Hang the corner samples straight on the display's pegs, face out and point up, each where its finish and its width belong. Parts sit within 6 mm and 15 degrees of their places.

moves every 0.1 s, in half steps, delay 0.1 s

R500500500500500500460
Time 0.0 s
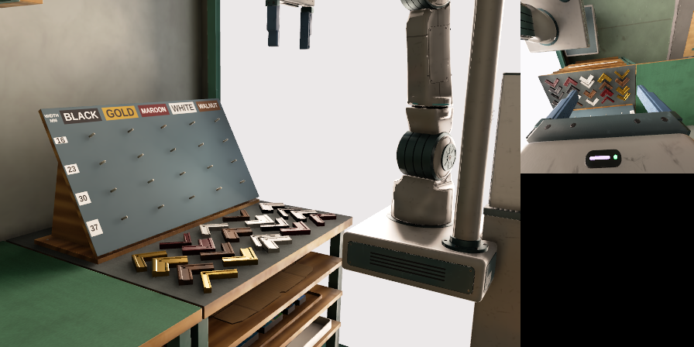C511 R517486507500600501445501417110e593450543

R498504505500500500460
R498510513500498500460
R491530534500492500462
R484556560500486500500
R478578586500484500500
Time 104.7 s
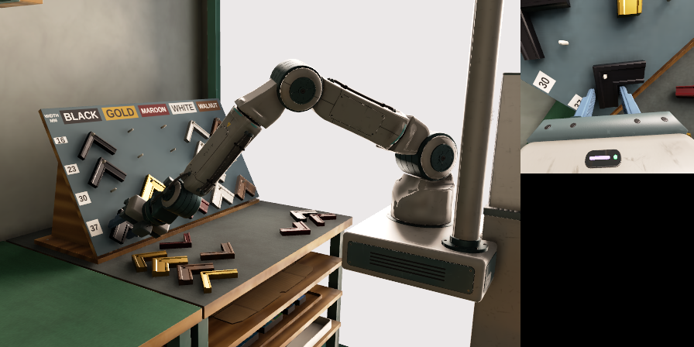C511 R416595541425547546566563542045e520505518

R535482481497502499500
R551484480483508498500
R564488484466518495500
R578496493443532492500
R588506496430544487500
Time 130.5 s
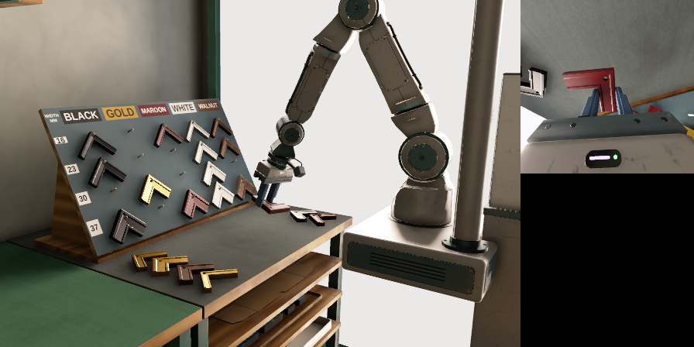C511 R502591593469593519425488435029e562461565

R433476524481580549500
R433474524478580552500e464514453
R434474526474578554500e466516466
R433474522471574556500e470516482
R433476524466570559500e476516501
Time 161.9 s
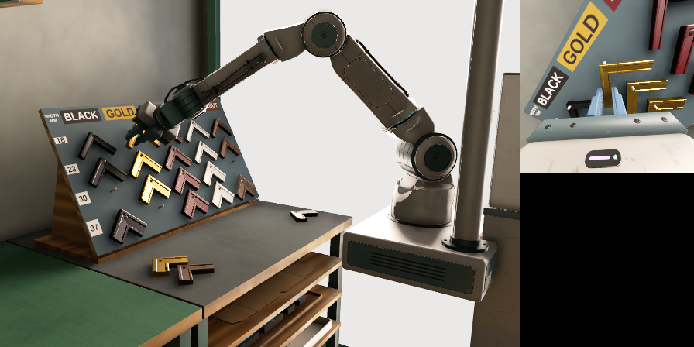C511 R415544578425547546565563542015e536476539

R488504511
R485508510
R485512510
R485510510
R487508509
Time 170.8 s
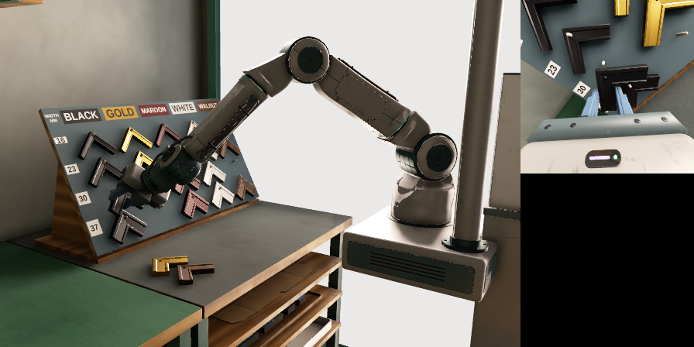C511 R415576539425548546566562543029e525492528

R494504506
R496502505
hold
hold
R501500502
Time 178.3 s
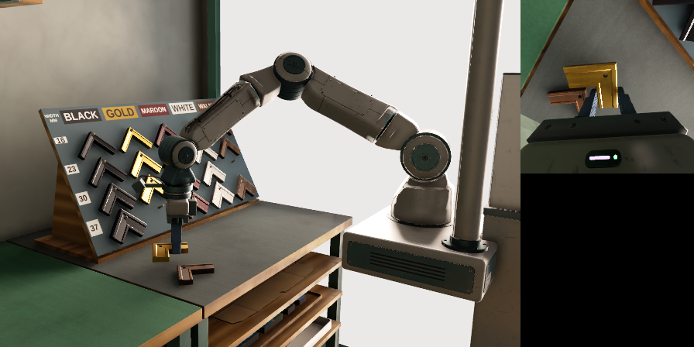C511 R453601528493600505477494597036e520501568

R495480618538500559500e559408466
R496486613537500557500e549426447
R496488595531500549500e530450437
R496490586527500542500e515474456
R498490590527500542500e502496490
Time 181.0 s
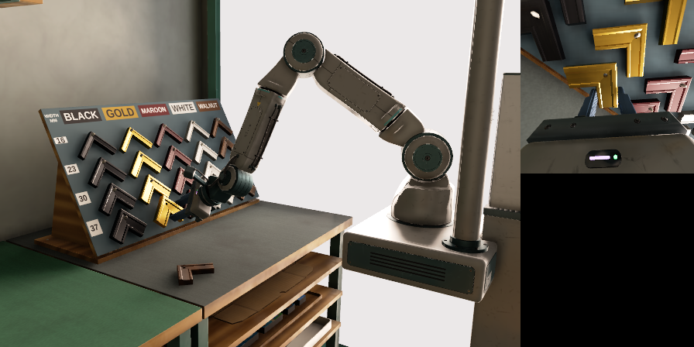C511 R442593577425548545508438578036e527488563

R485512510
R487508509
R490506507
R496504505
hold
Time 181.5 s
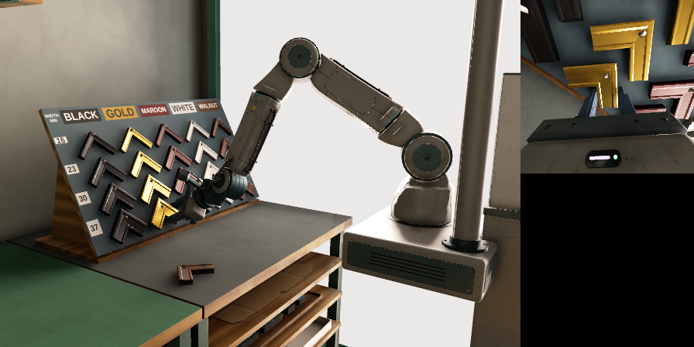C511 R439596579425548545508438578036e525491564

R498500501
hold
hold
R500500500502500499510
R500500500502500499509
hold
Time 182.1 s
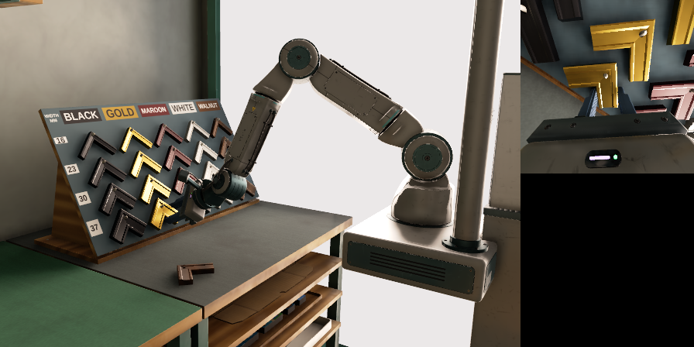C511 R439596579425548546508438578046e525492564

hold
R504498498
R509494495
R518488488
R526482481498500501500
R534482466488506499500
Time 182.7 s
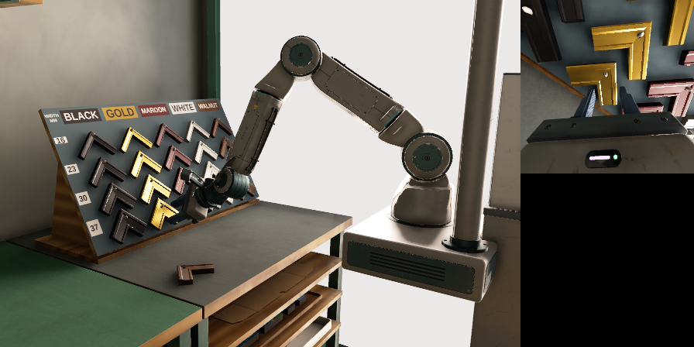C511 R441594578425548546508438578045e526490563

R537484446473512496500
R535492420456524494500
R531502400438538490500
R527508384427550487500e516480483
R526510375424558484500e507492492
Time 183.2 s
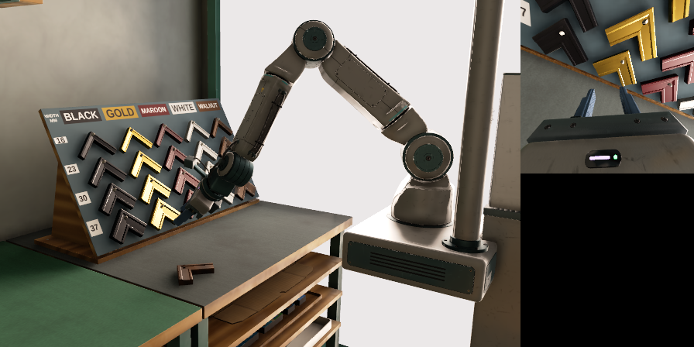C511 R450592559437567539524468592045e532482559

R528512374428564479500e495506498
R527510375433570477500e481520503
R528512374439574471500
R529514376446576467500
R529516380454574465500
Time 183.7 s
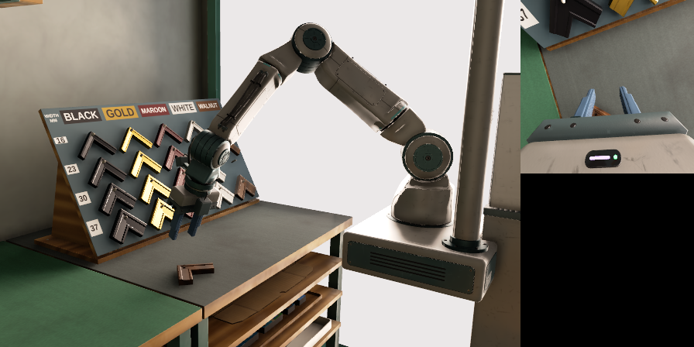C511 R457595527472594518574509567045e530484558

R528518390463570465500
R520520415473554471500
R513520448485534481500
R507516478493516490500
R503510494
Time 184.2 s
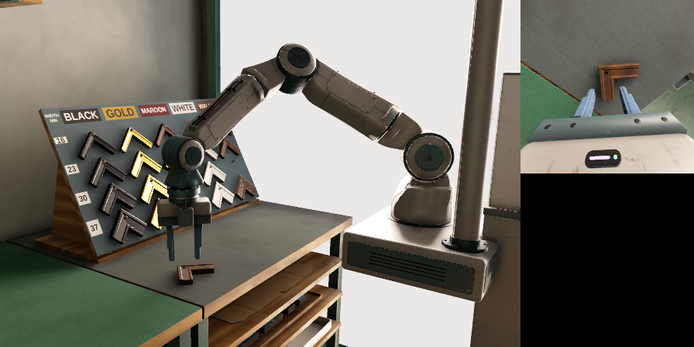C511 R462599505500600501597499524045e520496554

R500506500
hold
hold
hold
Re502494492
Re510482472
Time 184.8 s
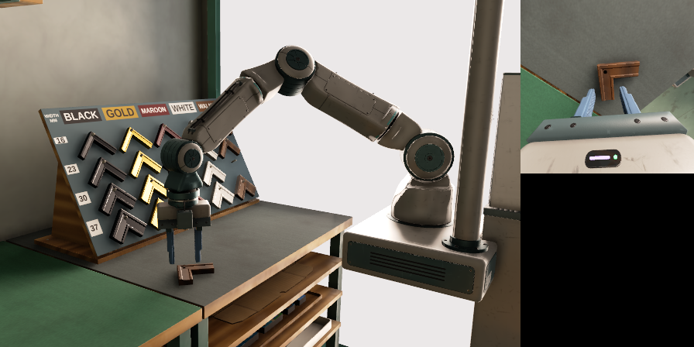C511 R462600505501600500597499523045e520497554

R502500499e514474454
Re516474449
Re516476449
R498498501e516480449
Re516484449
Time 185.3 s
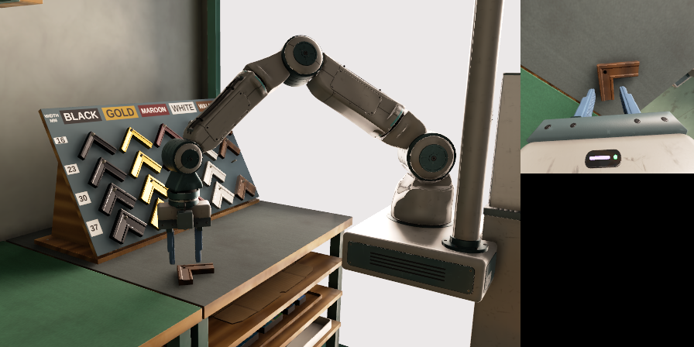C511 R462601505501600500597499523045e523492544

Re516486449
Re514490450
hold
R500500500501500502500
hold
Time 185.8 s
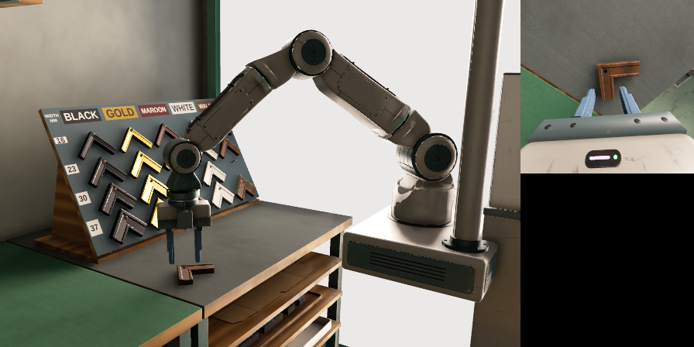C511 R462600505501600500597499523045e526489532

hold
R500506500
R498512501
R498522501
R501528502
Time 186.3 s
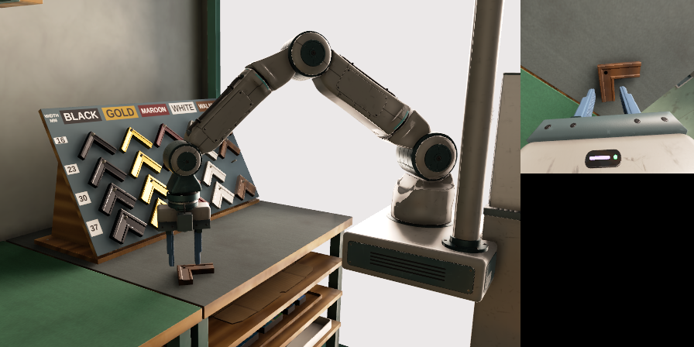C511 R462602505500600501597499523045e526490532

R501532502
R500530500e491516491
R500522500e495512491
R500512500
hold
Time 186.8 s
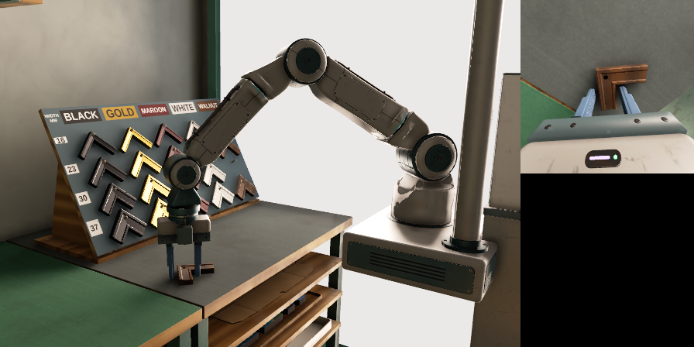C511 R462609505501600501597499523045e524493530

hold
hold
R500500500498500501460
R500500500498500501460
R500500500500502500469
hold
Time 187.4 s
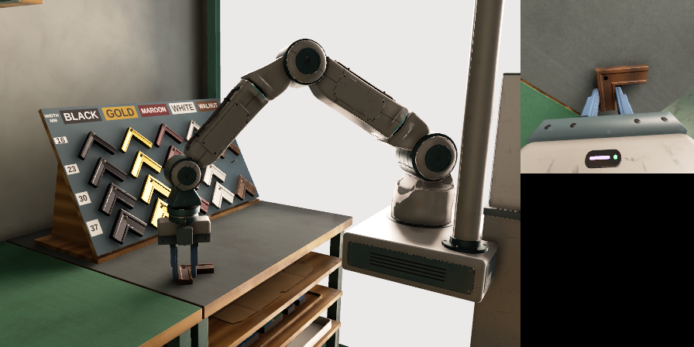C511 R462609505500600500597500523029e523494531

R502498499500500500500
R502490499
R501482502
R499470503
R500460509
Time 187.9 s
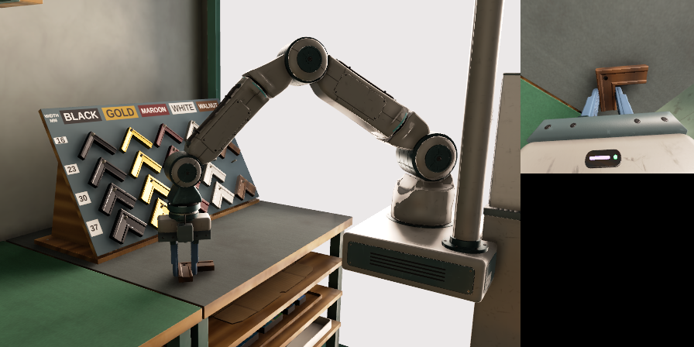C511 R462607505500600500597500523029e524493531

R504452529503500505500
R511454560507500510500
R516460598512500518500
R519468626515500524500
R523474642516500526500
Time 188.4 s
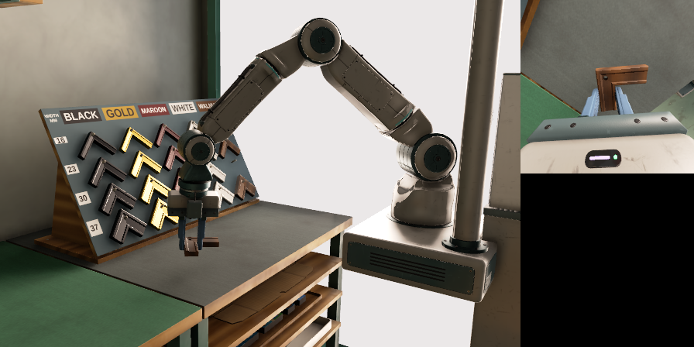C511 R464596520490599506597508523029e532482535

R525476645519500526500
R524478648519500526500
R524476648519500526500
R524476648519500526500
R525476645519500526500
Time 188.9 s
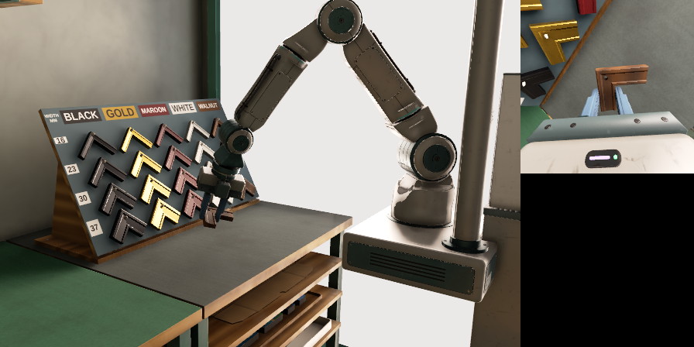C511 R470590558467592520593527526029e544470541

R525474645517500527500
R524474648517502527500
R524474648519502528500e480516479
R523472646519500528500e470522498
R524472648519500528500e462526522
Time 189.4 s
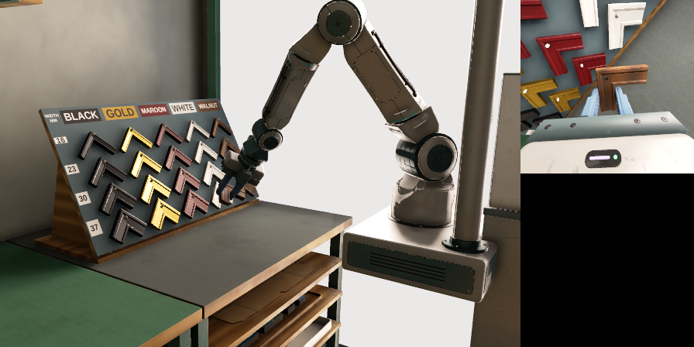C511 R477584595447578533584545531029e546469538

R526474647519500526500e458530540
R524474648519500526500e456536557
R523476646517500527500
R520480636516500526500
R514484620514500522500
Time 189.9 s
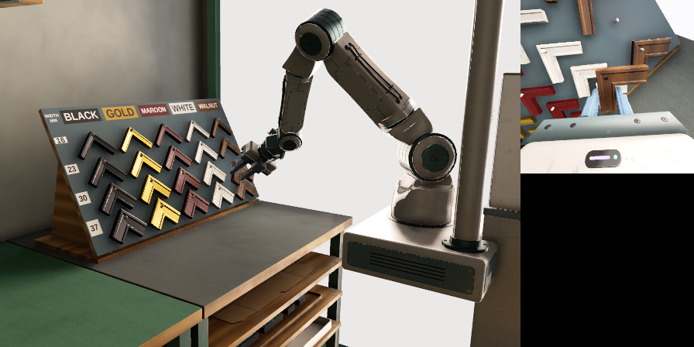C511 R483578633430557543572558539029e536477550

R505490581510500515500
R498498548505500509500
R492502520
R491504509
R493504504
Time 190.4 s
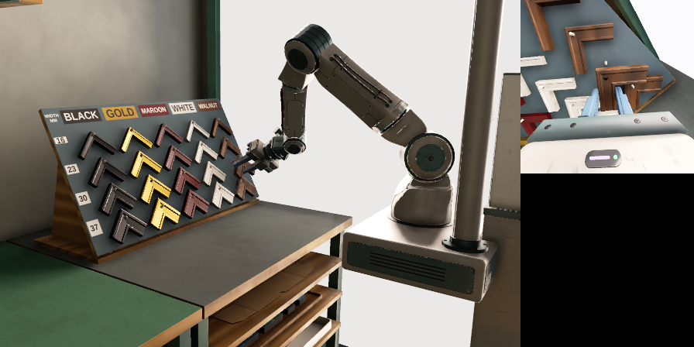C511 R483577649425548546566563542029e530484563

R496502502
hold
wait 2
R500498504
R500496509
R499494514503502501500
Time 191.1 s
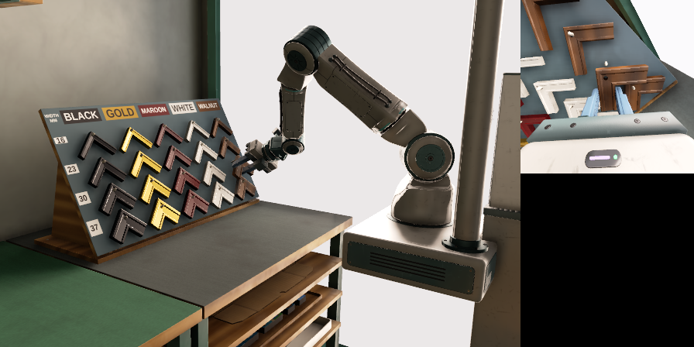C511 R482577650425548546566562542029e530485563

R499492519
R498494517
R497496515
R492502511
R487506509
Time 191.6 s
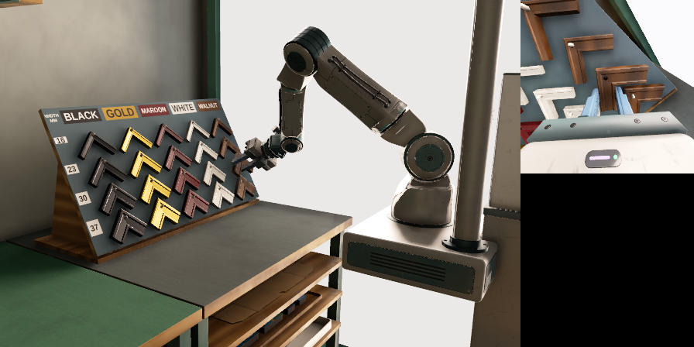C511 R481576654425547547566562542029e530485565

R485510510
R485510510
R487510509
R486508508
R489506506
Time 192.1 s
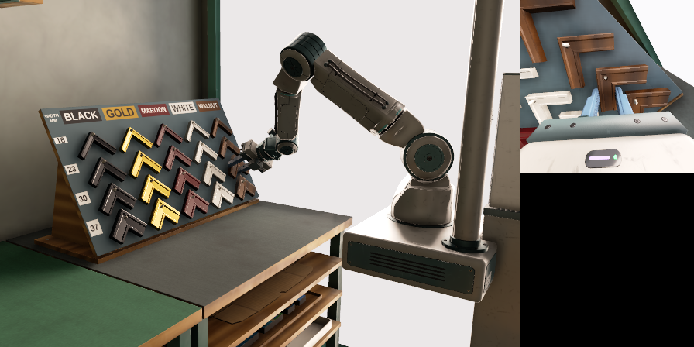C511 R477578657425547547566562542029e528489567

R495504503
hold
R498500501
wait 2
R500500500500500500511
hold
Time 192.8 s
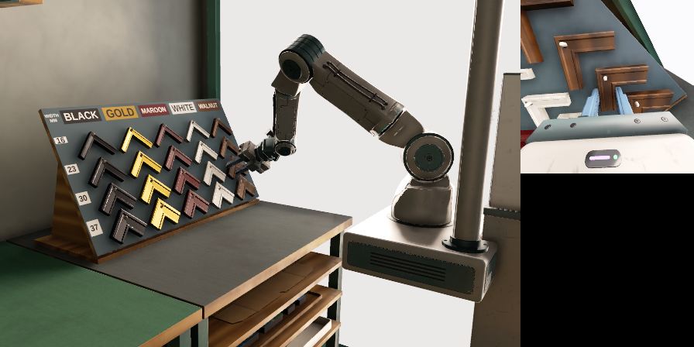C511 R476579657425547547566562542029e527490568

hold
hold
R504498498
R509494495
R518486488
R529482482
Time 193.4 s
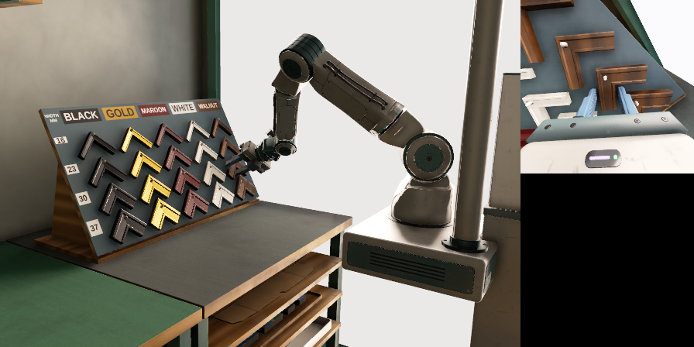C511 R477578657425547547566562542040e528489567

R541472474
R553460467
R564448459
R573438454e566430463
R573436454e577426461
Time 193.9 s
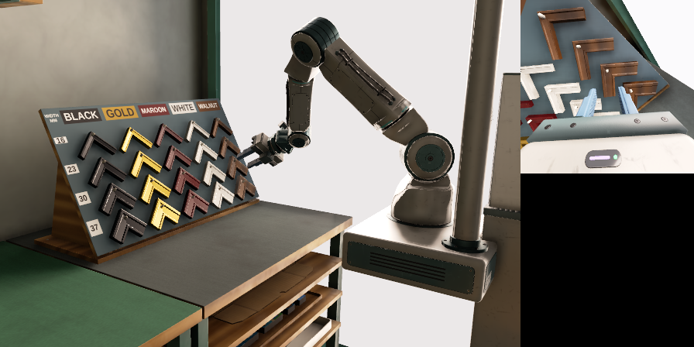C511 R488570649425547547566562542040e536478562

R568438457
R553452467
R534472479
R515488490
hold
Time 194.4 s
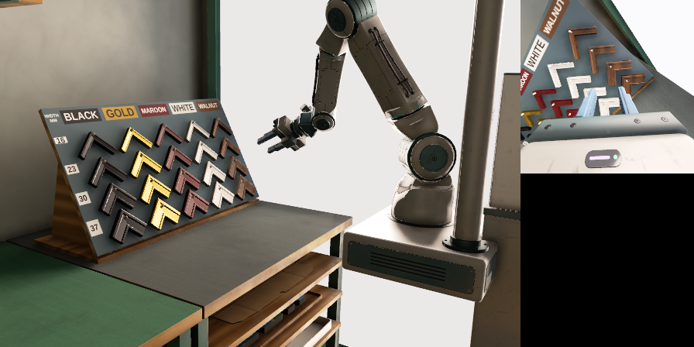C511 R504557640425547547566562542040e554463555

hold
hold
hold
hold
hold
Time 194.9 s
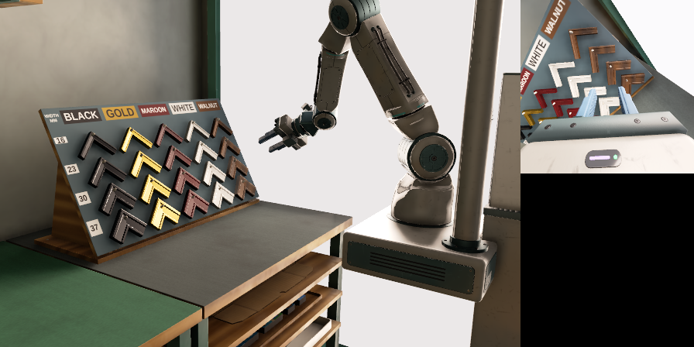C511 R504556639425547547566562542040e556462555

hold
hold
hold
hold
hold
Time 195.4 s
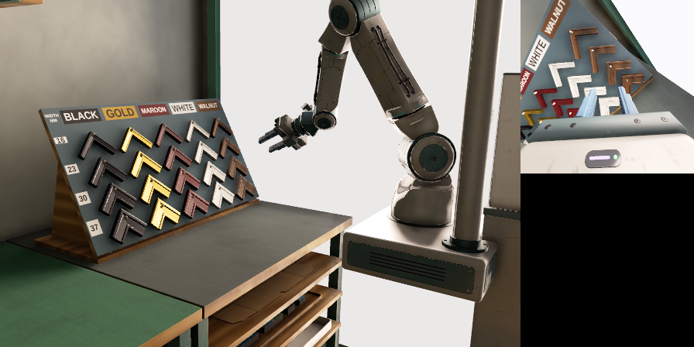C511 R504556639425547547566562542040e556462555

done
